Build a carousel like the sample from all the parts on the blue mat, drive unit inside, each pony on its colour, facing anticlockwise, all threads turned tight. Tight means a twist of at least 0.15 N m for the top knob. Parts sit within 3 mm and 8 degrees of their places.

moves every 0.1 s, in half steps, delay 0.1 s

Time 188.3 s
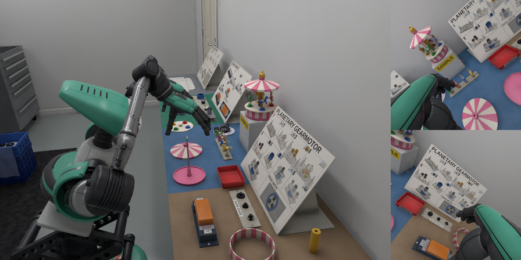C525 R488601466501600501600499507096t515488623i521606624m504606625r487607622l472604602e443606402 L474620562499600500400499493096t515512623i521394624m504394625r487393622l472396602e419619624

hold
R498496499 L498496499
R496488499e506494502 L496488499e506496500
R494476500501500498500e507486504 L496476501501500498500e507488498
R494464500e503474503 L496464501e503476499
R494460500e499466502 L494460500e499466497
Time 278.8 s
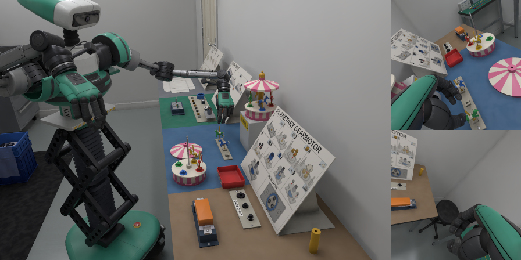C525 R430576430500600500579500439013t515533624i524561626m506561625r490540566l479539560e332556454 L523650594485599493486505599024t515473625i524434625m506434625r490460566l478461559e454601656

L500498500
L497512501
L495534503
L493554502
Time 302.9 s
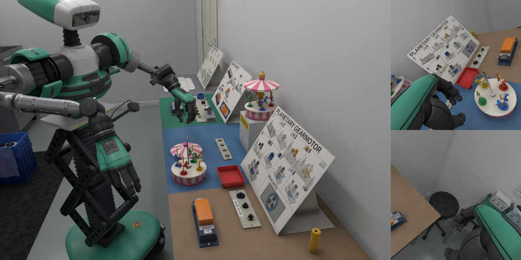C525 R453623421519598507538500408040t515519624i524574626m506574625r490540566l479539560e352562453 L485624551497599486414505551021t514472625i523436626m507435625r490460566l479461559e455602653

R539598477502536486500e569530508 L555432581507516498500
R537594477503536484500e568538512 L555432581507516498500
R532582475502534486500e563538514 L556432580507516498500
R525562477502528488500 L556430580507514498500
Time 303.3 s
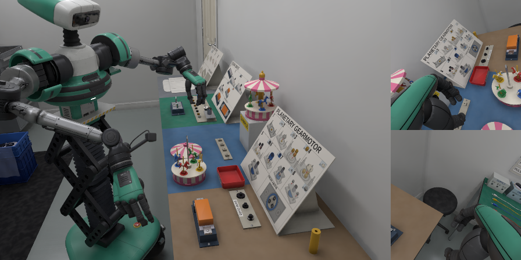C525 R461643416529595505514500401040t515519624i524574626m506574625r490540566l479539560e366568455 L497610568497599490421503561021t514472625i523436626m507435625r490460566l479461559e454591665

R516540484501518492500 L556432580505514497500
R506516494 L556430580505516497500
L554430579507516498500
L554432579507516498500
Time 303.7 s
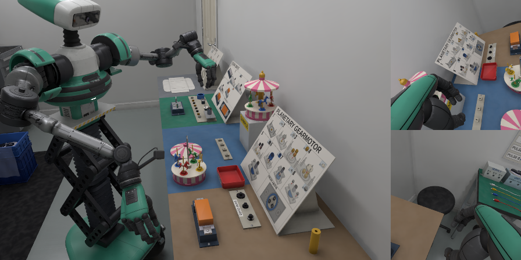C525 R464650413534594502504501400040t515519624i524574626m506574625r490540566l479539560e370572456 L508596584498600494428502569021t514472625i523436626m507435625r490460566l479461559e453583669

L554432579507516498500
L554432579505516497500
L548438571505514497500
L540452557505510497500
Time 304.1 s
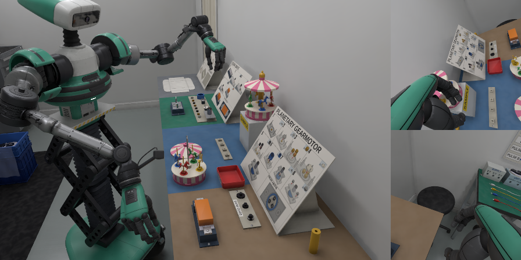C525 R464650413534594502504501400040t515519624i524574626m506574625r490540566l479539560e370572456 L520582600499600498436501577021t514472625i523436626m507435625r490460566l479461559e455579667

L526468536505508497500
hold
L501496503
hold
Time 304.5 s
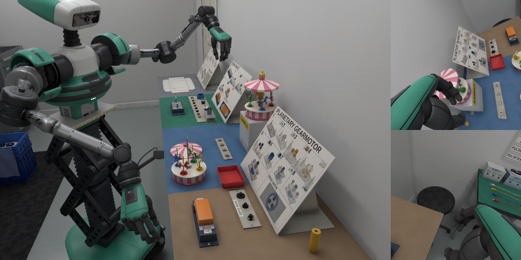C525 R464650413534594502504501400040t515519624i524574626m506574625r490540566l479539560e370572456 L524576607500600501440500580021t514472625i523436626m507435625r490460566l479461559e457578665

hold
B501498502
B505492509
R501500498 B511484518
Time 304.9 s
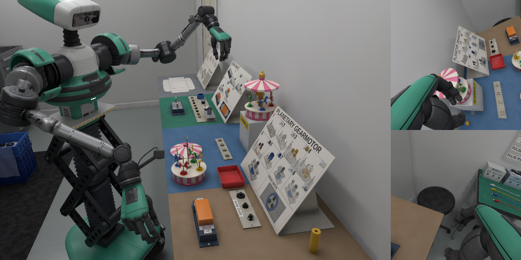C525 R465649413534594502505500400040t515519624i524574626m506574625r490540566l479539560e371572455 L524576607500600500439500579021t514472625i523436626m507435625r490460566l479461559e456578665

B517475528
B523467538
B529460547
B533454553
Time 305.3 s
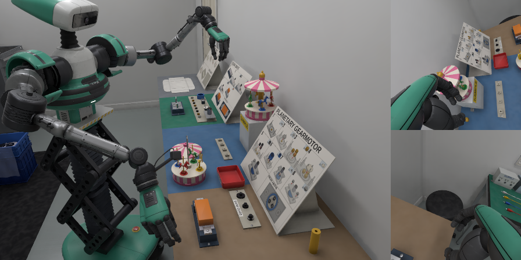C525 R484649408534594505515500401040t515519624i524574626m506574625r490540566l479539560e386572440 L522576607500600501431500573021t514472625i523436626m507435625r490460566l479461559e449578658

B537449559
B540445564
B542443567
B543442568
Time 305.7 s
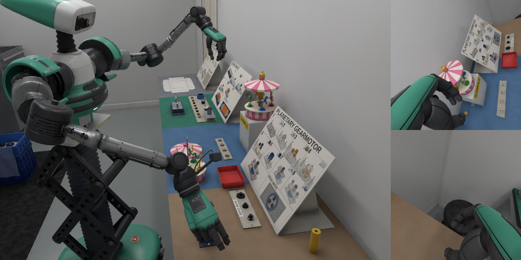C525 R521650405532594512535501406040t515519624i524574626m506574625r490540566l479539560e415572419 L519576608500600501418500558021t514472625i523436626m507435625r490460566l479461559e438578645

B543442568
B541444566
B539447562
B536451556
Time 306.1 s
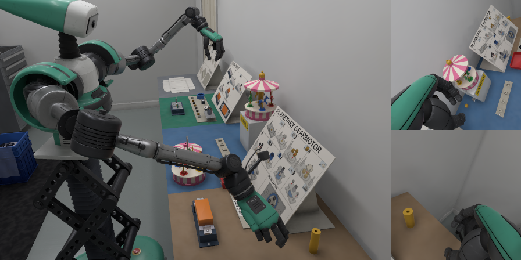C525 R551650408529594517549501413040t515519624i524574626m506574625r490540566l479539560e448572403 L516576607500600501410499543021t514472625i523436626m507435625r490460566l479461559e430578629

B531457550
B525464542
B520471534
B514478524
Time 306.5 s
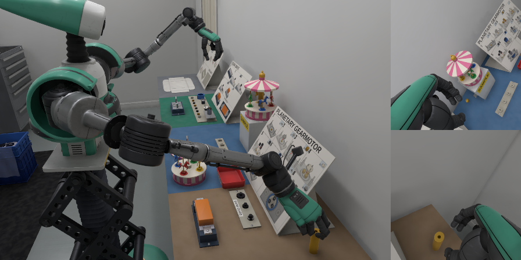C525 R574650413527594521560501420040t515519624i524574626m506574625r490540566l479539560e472572396 L515576607499600501405499532021t514472625i523436626m507435625r490460566l479461559e426578618

B508488514
hold
hold
hold
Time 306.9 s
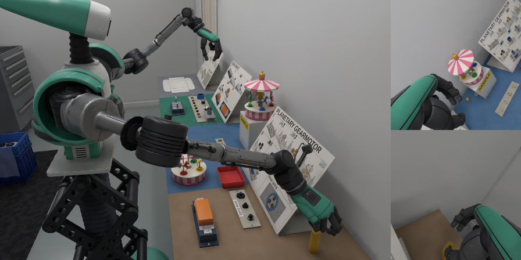C525 R578650415526594521562501421040t515519624i524574626m506574625r490540566l479539560e477572395 L514576607500600501404499530021t514472625i523436626m507435625r490460566l479461559e425578615

hold
hold
R496518499
R491534503
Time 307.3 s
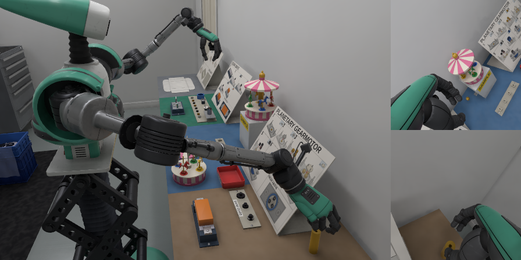C525 R578651415526594521562501421040t515519624i524574626m506574625r490540566l479539560e477572395 L514576607500600501404499530021t514472625i523436626m507435625r490460566l479461559e425578615

R488546504
R493546502
R498540499
R501530498
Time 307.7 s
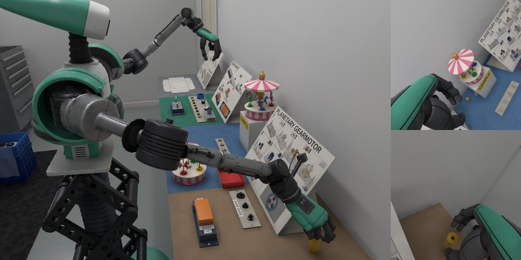C525 R577660416526594521562501421040t515519624i524574626m506574625r490540566l479539560e478576397 L514576607500600501404499530021t514472625i523436626m507435625r490460566l479461559e425578615

R500516500
hold
hold
hold
hold
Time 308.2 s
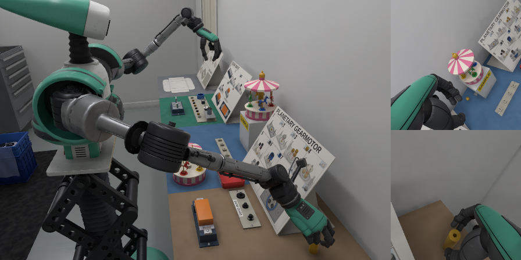C525 R577662416526594521562501421040t515519624i524574626m506574625r490540566l479539560e478577398 L514576607500600501404499530021t514472625i523436626m507435625r490460566l479461559e425578615

Rt500504500i500497500m500497500
Rt500506500i500494500m500495500
hold
Rt500504500i500494500m500495500
Rt500504500i500494500m500495500
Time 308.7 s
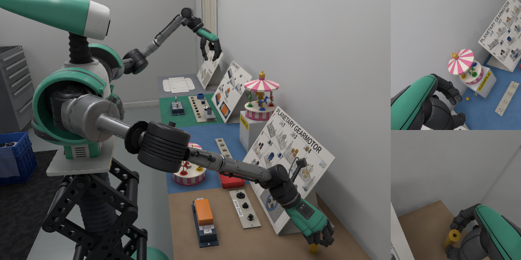C525 R577662416526594521562501421028t515525624i524568626m506569625r490540566l479539560e478577398 L514576607500600501404499530021t514472625i523436626m507435625r490460566l479461559e425578615

Ri500494500m500495500
Rt500504500i500494500m500495500
Rt500504500i500494500m500495500
Rt500499500m500495500
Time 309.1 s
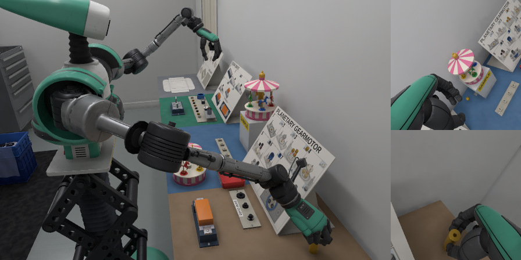C525 R577662415526594521562501421019t515528625i524561626m506563625r490540566l479539560e478577398 L514576607500600501404499530021t514472625i523436626m507435625r490460566l479461559e425578615

Rt500503499i499497499m500499499
Rt501509497i499496498m500498498r500500499l500500499
Rt502516496i499495498m500497498r500500497l501500497
Rt502516496i499493498m500495498
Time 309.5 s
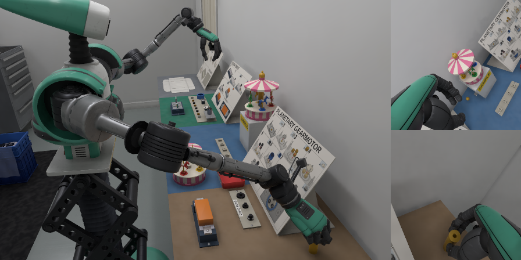C525 R577662415526594521562501421018t515529624i524560626m506562625r490540565l479539558e478577398 L514576607500600501404499530021t514472625i523436626m507435625r490460566l479461559e425578615

Rr500500497l501501497
Ri498492497m499494497r500500497l501500497
Ri498491497m499494498l500500498
Rr500500497l500500498
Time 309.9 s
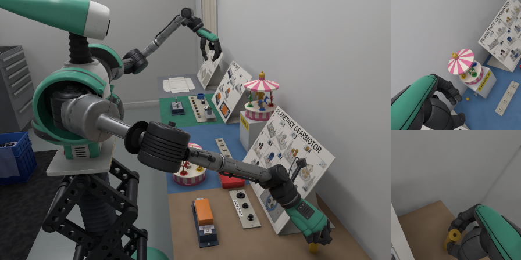C525 R577662415526594521562501421017t515529624i524560626m506562625r490540561l479539555e478577398 L514576607500600501404499530021t514472625i523436626m507435625r490460566l479461559e425578615

R500496500
R500478500r500501497l500501498
R497454501
R484424510500494500500
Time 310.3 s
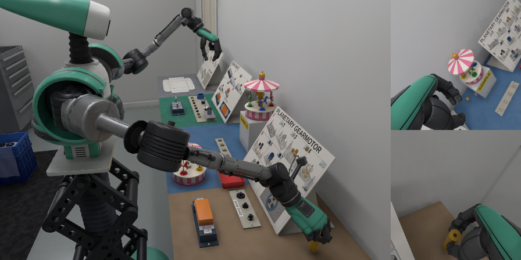C525 R577658416527594521562500421017t515529624i524560626m506562625r490541558l479540553e477575396 L514576607500600501404499530021t514472625i523436626m507435625r490460566l479461559e425578615

R470406520500486500500r500501499l500501499
R460396525500480500500
R456398530500476500500
R455402534500474500500r499501499l500501499e459460459
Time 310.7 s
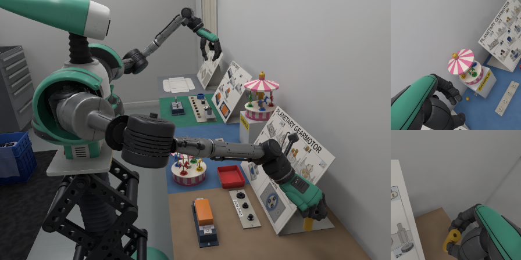C525 R569638421524594524571500429017t515529624i524560626m506562625r490542557l478541552e470566386 L514576607500600501404499530021t514472625i523436626m507435625r490460566l479461559e425578615

R454406537499472502500
R451414545501470503500
R451422553501468503500
R448432561500468500500
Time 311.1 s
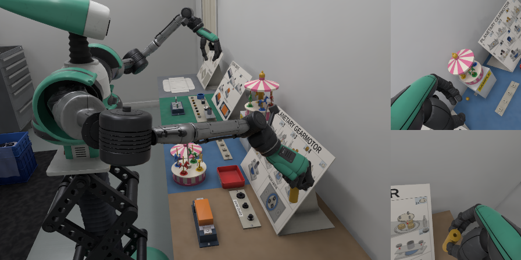C525 R559620430519594529584500445017t515529624i524560626m506562625r490542556l478542551e462561379 L514576607500600501404499530021t514472625i523436626m507435625r490460566l479461559e425578615

R448440569500464500500
R445452577501462503500
R445458583501460503500
R442464586499460502500
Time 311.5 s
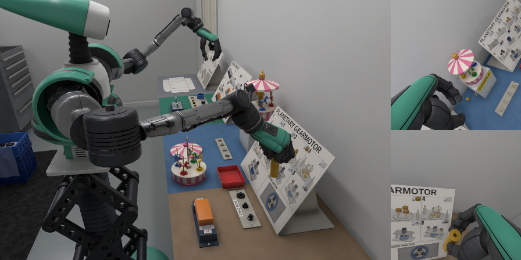C525 R548610445511594532595500468017t515529624i524560626m506562625r490542556l478542551e459559377 L514576607500600501404499530021t514472625i523436626m507435625r490460566l479461559e425578615

R442462586500460500500e499484502
R442462586502460501500e506480508
R444464587502458501500
R444464587502458501500
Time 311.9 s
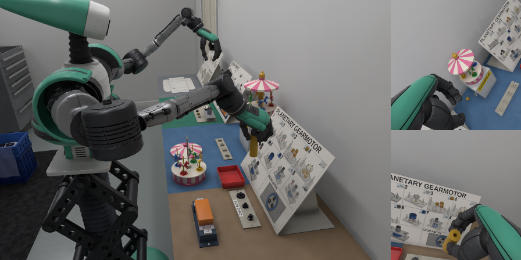C525 R536602463502594534600500496017t515529624i524560626m506562625r490542556l478542551e460556379 L514576607500600501404499530021t514472625i523436626m507435625r490460566l479461559e425578615

R444466587501460503500
R442470586499460502500
R440478586500460500500
R439490583502460501500e525484527
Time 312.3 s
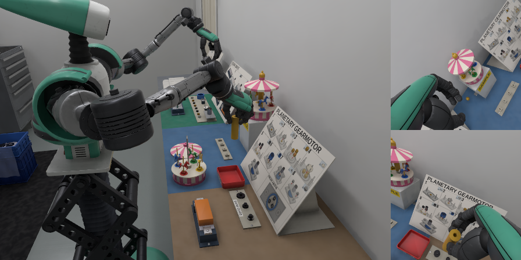C525 R524596481492594532597500525017t515529624i524560626m506562625r490542556l478542551e464553383 L514576607500600501404499530021t514472625i523436626m507435625r490460566l479461559e425578615

R437500582502460501500e526484530
R436510580502460501500
R432522579502460501500
R430534578502460501500
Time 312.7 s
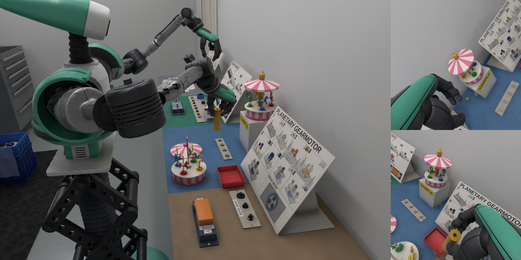C525 R510598497483594529586500551017t515529624i524560626m506562625r490542556l478542551e470551390 L514576607500600501404499530021t514472625i523436626m507435625r490460566l479461559e425578615

R428542577500460500500
R429546575500462500500t501513496r500501500e539504553
R430546572502464501500
R442538561502468501500
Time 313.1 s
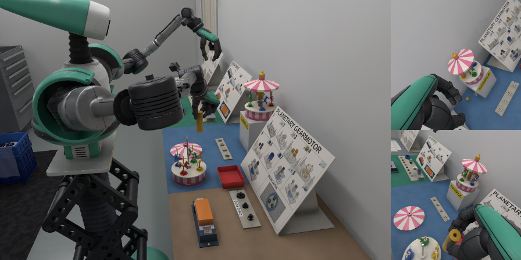C525 R495607513475594523569500573017t515529624i524560626m506562625r490543556l478542551e478552400 L514576607500600501404499530021t514472625i523436626m507435625r490460566l479461559e425578615

R458530545502476501500
R477516524
R491506508500496500500
hold
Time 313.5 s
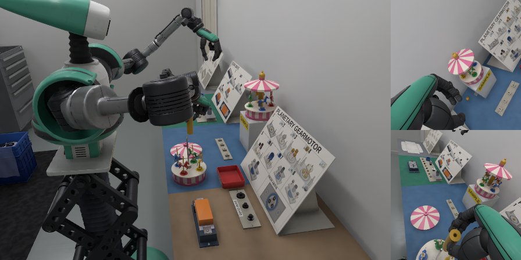C525 R489612519473594520560500580017t514529624i524560626m506562625r490543556l478542551e482554406 L514576607500600501404499530021t514472625i523436626m507435625r490460566l479461559e425578615

R501498498
R499498497
R488496498501500498500
R479496499499500496500
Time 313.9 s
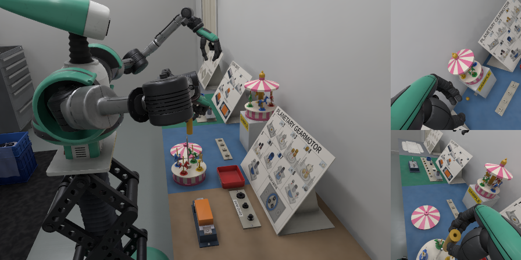C525 R488611519473594520560500580017t514529624i524560626m506562625r490543556l478542551e482554405 L514576607500600501404499530021t514472625i523436626m507435625r490460566l479461559e425578615

R481502500499500496500
R488508498499500497500
R496508499
R498504499
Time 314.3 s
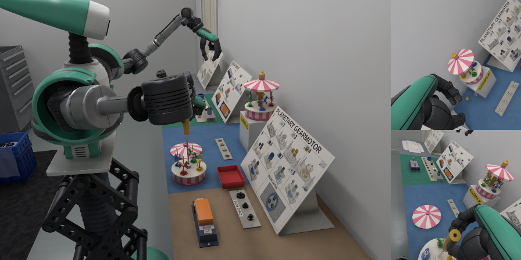C525 R486612518475595520560499580017t514529624i524560626m506562625r490543556l478542551e482553405 L514576607500600501404499530021t514472625i523436626m507435625r490460566l479461559e425578615

hold
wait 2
R500502500
R500506500
R500510500
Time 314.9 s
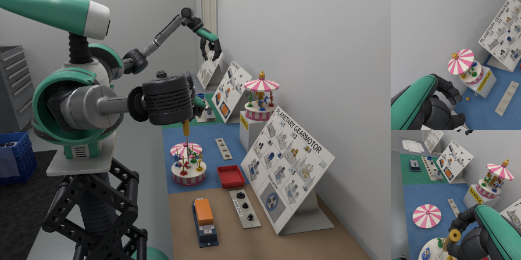C525 R486613518475595520560499580017t514529624i524560626m506562625r490543556l478542551e482554406 L514576607500600501404499530021t514472625i523436626m507435625r490460566l479461559e425578615

R500510500
R500508500
R500508500
hold
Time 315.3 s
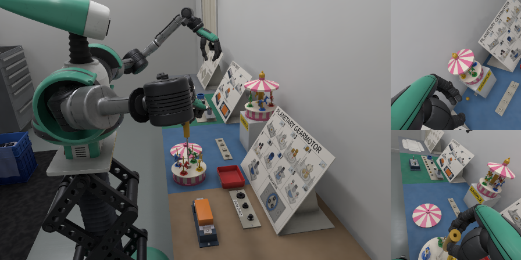C525 R486615519475595520560499580017t514529624i524560626m506562625r490543556l478542551e482555406 L514576607500600501404499530021t514472625i523436626m507435625r490460566l479461559e425578615

hold
hold
R498522499
R498548499e506514508
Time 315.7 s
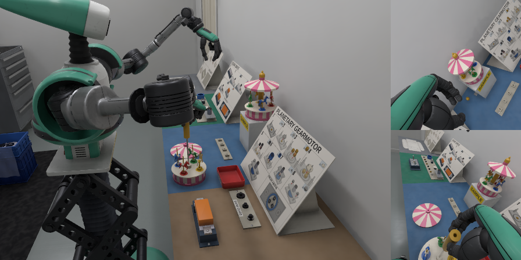C525 R486616519475595520560499580017t514529624i524560626m506562625r490543556l478542551e482556406 L514576607500600501404499530021t514472625i523436626m507435625r490460566l479461559e425578615

R498566499e508524507
R501572498
R501574498
R500574500
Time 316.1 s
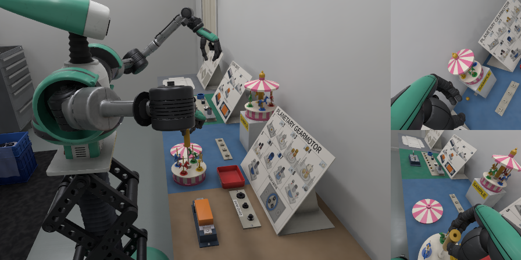C525 R486629518475595520560500580017t514529624i524560626m506562625r490543556l478542551e484562408 L514576607500600501404499530021t514472625i523436626m507435625r490460566l479461559e425578615

R498570499
R498564499
R498548499
R500532500
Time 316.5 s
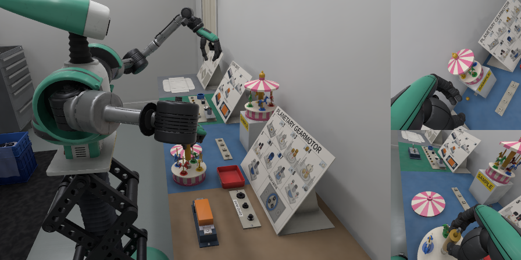C525 R486643518475595519560500580017t514529624i524560626m506562625r490543556l478542551e485571410 L514576607500600501404499530021t514472625i523436626m507435625r490460566l479461559e425578615

hold
hold
hold
hold
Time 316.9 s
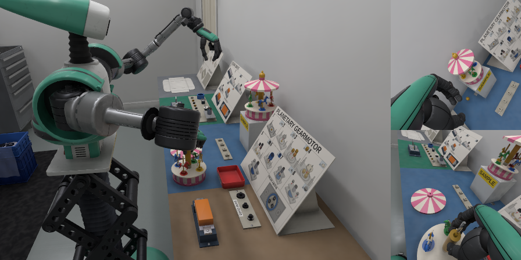C525 R486646519475595519560499580017t514529624i524560626m506562625r490543556l478542551e485572410 L514576607500600501404499530021t514472625i523436626m507435625r490460566l479461559e425578615

R500500500t502510498i498493498m500496499
Rt501503499i499498499m500498499
Rt500499500i500501500m500501500
Rt500499500
Rt500499500i500502500m500502500
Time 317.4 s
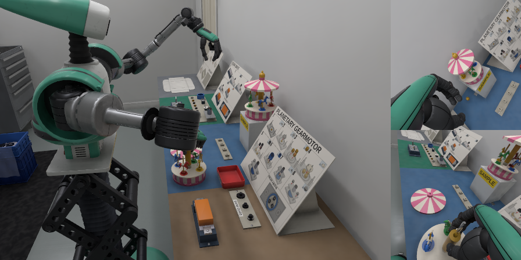C525 R486646519475595520560500580020t514527624i524561626m506563625r490543556l478542551e485572410 L514576607500600501404499530021t514472625i523436626m507435625r490460566l479461559e425578615

Rt500498500i500502500m500503500
Rt500495500i500507500m500506500r500499501l500499501
Rt500494500i500509500m500507500r500500503l500500503
Rt501497500r500498505l500499504
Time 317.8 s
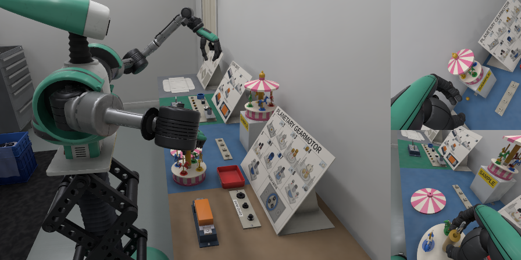C525 R486646519475595520560500580033t514522624i524569626m506570625r490543558l478541553e485572410 L514576607500600501404499530021t514472625i523436626m507435625r490460566l479461559e425578615

Rr500499503l501497504
Rr500497504l501498505
Rr500498504
hold
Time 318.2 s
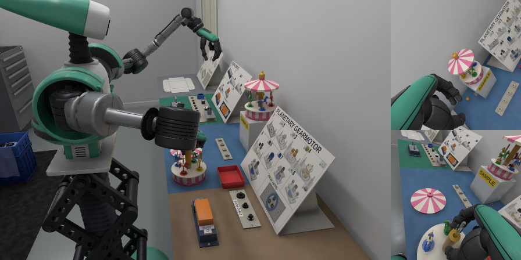C525 R486646519475595520560499580034t515522624i524572626m506571625r490540563l478539558e485572410 L514576607500600501404499530021t514472625i523436626m507435625r490460566l479461559e425578615

Rr500500502l501500502
hold
R501494498r500501501 L501502498500502500500t501501500i500498500m500498500
R501472498r500501501 L504516487500510500500t501507500i500492500m500493500
R500444500 L508534471500518500500t500509500i500491500m500491500
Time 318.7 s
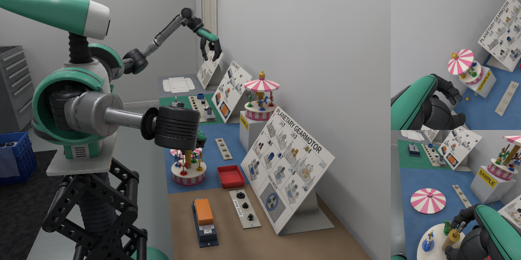C525 R486644518475595520560499580034t515522624i524572626m506571625r490540566l479539560e485571409 L514578606500600501405500532026t515473625i523433626m507432625r490460566l479461559e425578615

R500420500 L507552458500528500500
R505412497e493440489 L506564451500534500500
R528422480499508497500e485446476 L499570451500538500500
R555438461495516496500e478460463 L494574454500540500500
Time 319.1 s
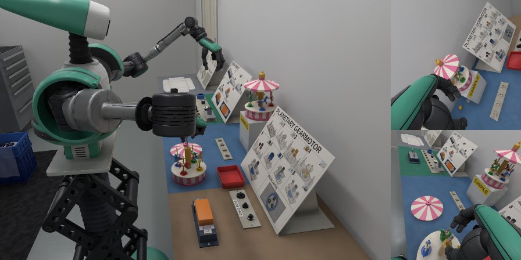C525 R488628517476595520562499579034t515522624i524572626m506571625r490540566l479539560e483560406 L515590597500600501415499553039t515481625i523426626m507426625r490460566l479461559e424584615

R575448445495520496500e472466457 L484572459500540500500
R584452437493522496500e471472459 L477574461500538500500
R581452432493524496500e470478458 L469574467500538500500
R573454427493524496500e466484455 L464578469499538502500
